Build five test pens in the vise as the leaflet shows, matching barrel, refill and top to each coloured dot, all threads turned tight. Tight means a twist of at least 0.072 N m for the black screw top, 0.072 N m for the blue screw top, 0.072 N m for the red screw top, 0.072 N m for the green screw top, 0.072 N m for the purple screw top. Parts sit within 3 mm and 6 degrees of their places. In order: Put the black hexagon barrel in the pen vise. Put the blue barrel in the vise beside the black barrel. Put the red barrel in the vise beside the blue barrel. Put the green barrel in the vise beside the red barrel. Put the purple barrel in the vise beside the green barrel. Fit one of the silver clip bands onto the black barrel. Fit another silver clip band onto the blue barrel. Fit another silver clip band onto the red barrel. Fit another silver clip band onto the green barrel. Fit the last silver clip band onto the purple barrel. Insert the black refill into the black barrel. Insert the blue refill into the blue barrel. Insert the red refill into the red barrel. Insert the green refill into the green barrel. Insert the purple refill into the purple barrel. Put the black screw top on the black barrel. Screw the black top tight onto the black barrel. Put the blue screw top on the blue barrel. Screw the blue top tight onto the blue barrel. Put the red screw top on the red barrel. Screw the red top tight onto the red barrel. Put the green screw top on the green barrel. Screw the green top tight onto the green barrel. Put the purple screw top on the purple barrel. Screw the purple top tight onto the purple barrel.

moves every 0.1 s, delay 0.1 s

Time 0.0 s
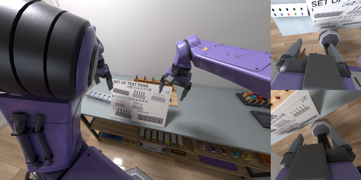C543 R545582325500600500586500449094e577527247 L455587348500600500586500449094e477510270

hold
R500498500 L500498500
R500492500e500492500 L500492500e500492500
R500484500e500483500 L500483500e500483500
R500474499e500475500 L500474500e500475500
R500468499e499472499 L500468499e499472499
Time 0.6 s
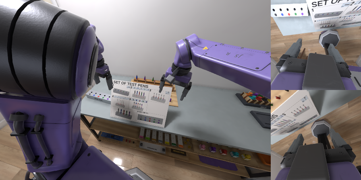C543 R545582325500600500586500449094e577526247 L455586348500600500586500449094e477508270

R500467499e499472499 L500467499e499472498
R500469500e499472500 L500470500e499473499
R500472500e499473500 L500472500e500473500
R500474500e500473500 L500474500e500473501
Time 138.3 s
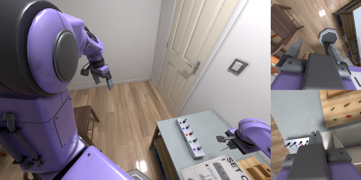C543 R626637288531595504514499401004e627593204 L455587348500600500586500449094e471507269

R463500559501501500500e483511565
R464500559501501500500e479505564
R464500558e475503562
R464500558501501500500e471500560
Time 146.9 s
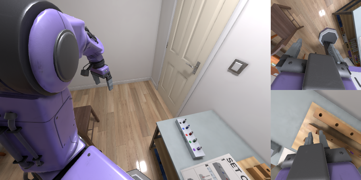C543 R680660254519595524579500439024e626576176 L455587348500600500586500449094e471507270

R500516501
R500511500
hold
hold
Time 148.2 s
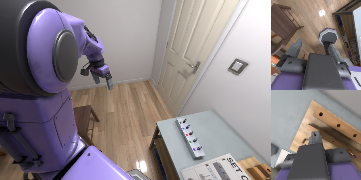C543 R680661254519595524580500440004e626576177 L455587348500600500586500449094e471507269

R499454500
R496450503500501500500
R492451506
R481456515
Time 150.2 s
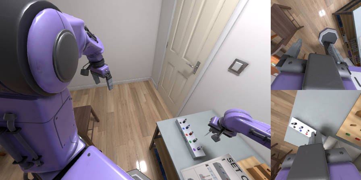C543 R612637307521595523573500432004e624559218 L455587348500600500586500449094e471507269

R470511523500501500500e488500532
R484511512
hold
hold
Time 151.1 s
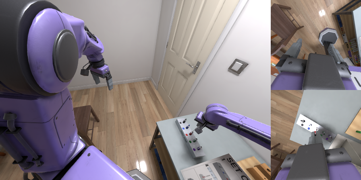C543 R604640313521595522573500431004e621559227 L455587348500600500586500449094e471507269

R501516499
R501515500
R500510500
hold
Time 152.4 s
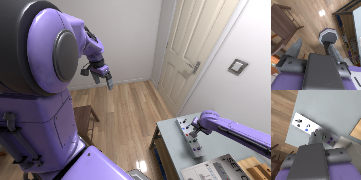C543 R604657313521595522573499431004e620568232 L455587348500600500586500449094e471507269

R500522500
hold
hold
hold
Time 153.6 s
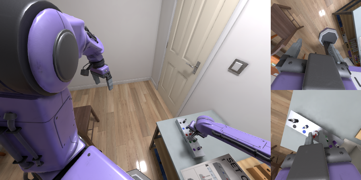C543 R604664313522595523573500431023e619570233 L455587348500600500586500449094e471507269

R500451500
R500438500
R500430500e501469485
R499428500e500470484
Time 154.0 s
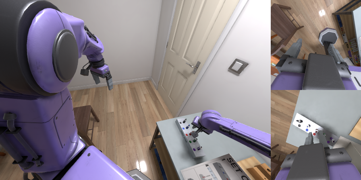C543 R604645313522595523573500431023e620561228 L455587348500600500586500449094e471507269

R500428499e499471484
R503431496e498472483
R513445483499501501500e504480472
R523463468499502501500e510491459
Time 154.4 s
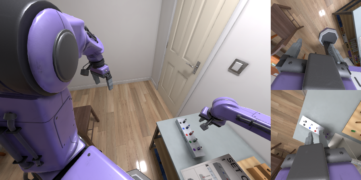C543 R605623312522595523573500431023e621552222 L455587348500600500586500449094e471507269

R534487453499503500500e516504447
R540505446500503500500e516513441
R542516443499503500500e515522438
R542520443499503500500e511528437
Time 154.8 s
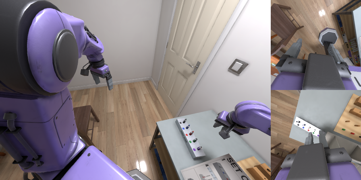C543 R617621296522595523571501429023e626555203 L455587348500600500586500449094e471507270

R541520443499504500500
R541521443499504500500
R541520443499504500500
R541521442499503500500
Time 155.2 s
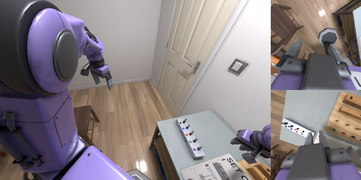C543 R630627277523595522568501427023e627566182 L455587348500600500586500449094e471507270

R541521442499503500500
R541521443500504500500
R541520443499504499500
R541521443499504499500
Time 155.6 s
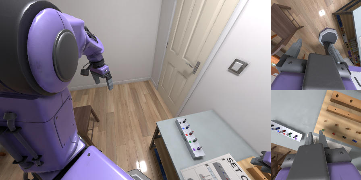C543 R644634258523595521565501424023e621580163 L455587348500600500586500449094e471507270

R541520442499503499500
R542521442499503500500
R542521442499504500500
R541521443499504500500
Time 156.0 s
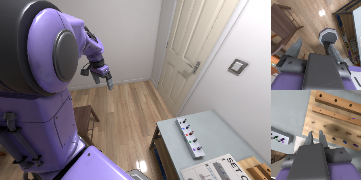C543 R658640239524595520563500422023e611590151 L455587348500600500586500449094e471507270

R541520443500504500500
R541519443500503500500
R541520443500503500500
R541519443499503499500
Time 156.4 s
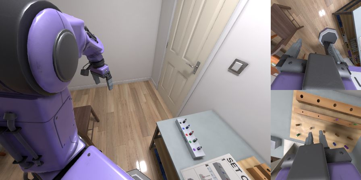C543 R671647220524595519560501420023e604596146 L455587348500600500586500449094e471507270

R541520443499504499500e490510495
R541519444499504499500e495509499
R540519445500504500500e498509502
R539519446500503500500
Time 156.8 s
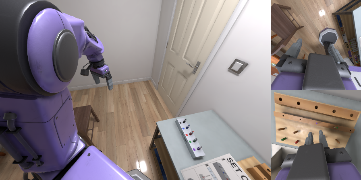C543 R685654202525595518556500417023e602599145 L455587348500600500586500449094e471507270

R533516454500503499500
R526512464
R515506479
hold
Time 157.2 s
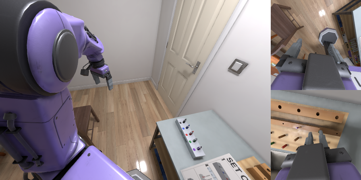C543 R694658188526595517554501416023e603599146 L455587348500600500586500449094e471507270

hold
hold
hold
hold
R500507500
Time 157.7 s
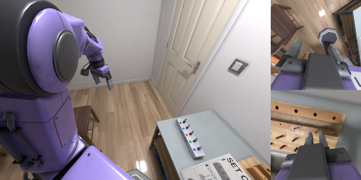C543 R695658188526595517554500416023e603599146 L455587348500600500586500449094e471507269

R500514500
R501518500
R501517501e502503503
R501511500e502504503
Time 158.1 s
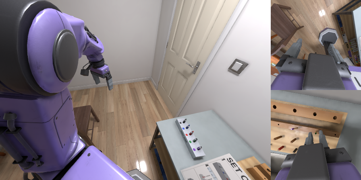C543 R695663188526595517554500416023e604599147 L455587348500600500586500449094e471507269

Re501504502
hold
R499500500
hold
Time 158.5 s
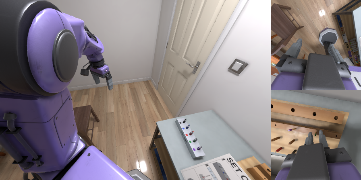C543 R695665188526595517554500416023e604600147 L455587348500600500586500449094e471507269

hold
R500500500500501501477
hold
hold
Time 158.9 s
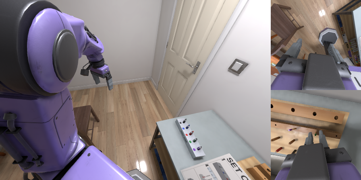C543 R695665188526595517554500416005e604600148 L455587348500600500586500449094e471507269

hold
R500492500
R500480500
R500467501
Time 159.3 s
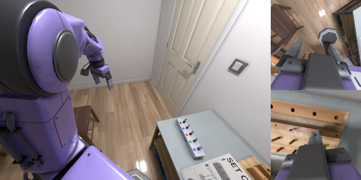C543 R695664188526595517553500415004e604600147 L455587348500600500586500449094e471507269

R499457500e499494496
R498452502e499495497
R496450504
R490453514
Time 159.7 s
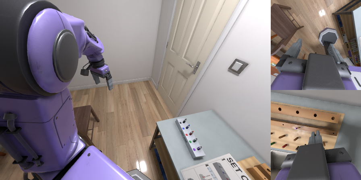C543 R695650188526595517553500415004e603598146 L455587348500600500586500449094e471507269

R481460526
R470471538
R462484548500501500500e496496495
R457493553e498499498
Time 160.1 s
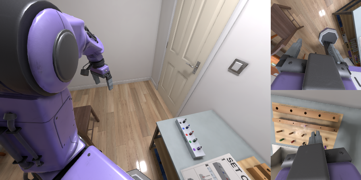C543 R688637196526595516553500415004e602595144 L455587348500600500586500449094e471507270

R456499556500502500500
R456500557
R455501557
R455501557501501501500
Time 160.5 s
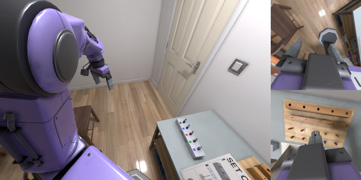C543 R674636215528595515551499414004e604593145 L455587348500600500586500449094e471507270

R455501556
R455501556501501501500
R455501556500501500500
R455501556500501500500
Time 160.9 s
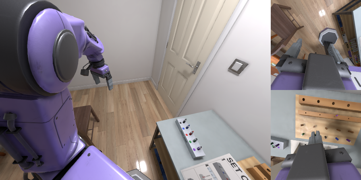C543 R660636233527595516550500414004e610588150 L455587348500600500586500449094e471507269

R455500556500501500500
R455500556501501500500
R455500556501501500500
R456500555501502500500
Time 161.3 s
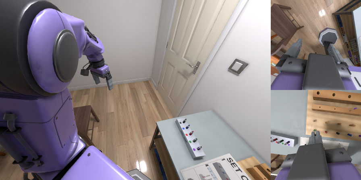C543 R645636252528595515549499413004e620579162 L455587348500600500586500449094e471507269

R456500555
R456500556
R456500556500501501500
R456500556
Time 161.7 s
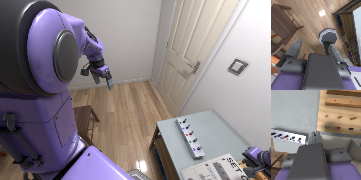C543 R630637270529595514547499412004e627569184 L455587348500600500586500449094e471507269

R456499556501501500500
R456499556501501500500
R456499556501501500500e489483571
R461503549501501500500e486490563
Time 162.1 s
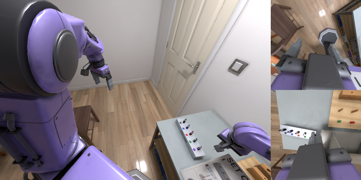C543 R615637289529595514546499411004e627561208 L455587348500600500586500449094e471507269

R470509537501501500500e488498547
R482511523
R492508511
hold
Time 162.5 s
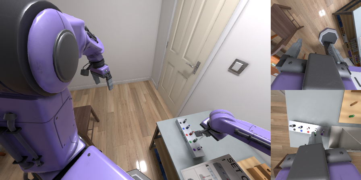C543 R606640300529595514545499411004e623560221 L455587348500600500586500449094e471507269

hold
hold
hold
R500506500
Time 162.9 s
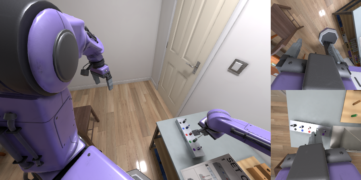C543 R605640301529595514545500411004e623560222 L455587348500600500586500449094e471507270

R500511499
R500516499
R500515500
R500510500
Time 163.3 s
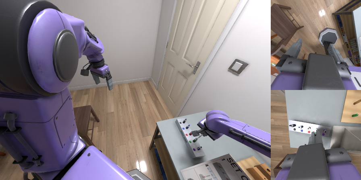C543 R605644301529595514545500411004e623562223 L455587348500600500586500449094e471507270

hold
hold
hold
R500512500
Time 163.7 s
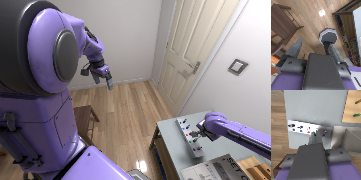C543 R605645301529595514545500411004e623562223 L455587348500600500586500449094e471507269

R500525500e500513506
R500539500e500519508
R500543500e499521510
R500541500e499521509
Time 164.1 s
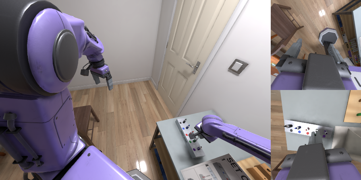C543 R605655301529595514545499411004e623567226 L455587348500600500586500449094e471507269

R500534500
R500521500
hold
R500502500
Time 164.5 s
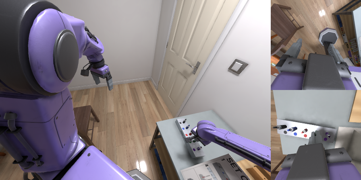C543 R605665301529595514545500411004e622572228 L455587348500600500586500449094e471507270

hold
hold
R500501500500500500519
hold
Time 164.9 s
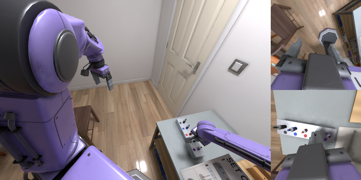C543 R605665301529595514545500411012e622572228 L455587348500600500586500449094e471507270

hold
hold
R500497500
R500486500
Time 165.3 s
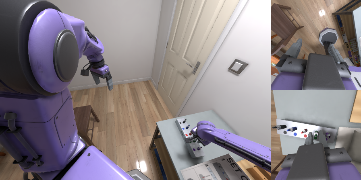C543 R605665301529595514545500411023e622572228 L455587348500600500586500449094e471507270

R500471500
R500453500e503478487
R500440500e502474485
R500433500e501473484
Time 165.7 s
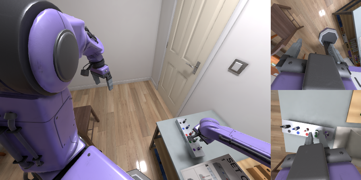C543 R605652301529595515545500411023e623566224 L455587348500600500586500449094e471507269

R500430500e499469484
R500430499e498470484
R502432497e497472484
R512444486499501500500e502481474
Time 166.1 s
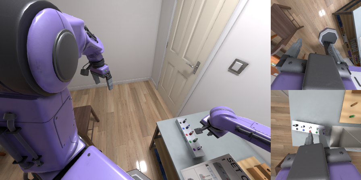C543 R605629301529595515545500411023e623556219 L455587348500600500586500449094e471507269

R524460474499502501500e507492462
R536485461499503501500e511505452
R543505454499504501500e512517447
R546519451499504500500e511525443
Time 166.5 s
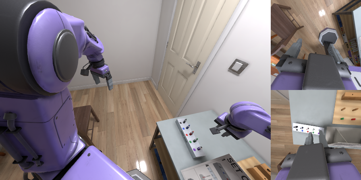C543 R615620291529595514543500410023e626555204 L455587348500600500586500449094e471507270

R546523451499504500500e507528444
R545524451500504500500e502530444
R545524451500504500500e498533444
R545524451500504500500
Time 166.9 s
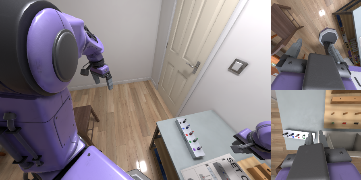C543 R630627275529595513539501408023e627565185 L455587348500600500586500449094e471507269

R545523450499504500500
R545523450499505499500
R545523451499504499500
R545524451499504499500
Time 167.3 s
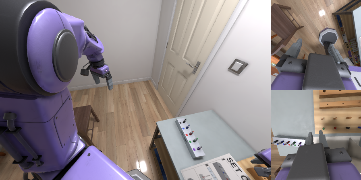C543 R645635258529595511534500406023e623576169 L455587348500600500586500449094e471507270

R545523451499504500500
R545524451499504500500
R545523451500504500500
R545523451500504500500
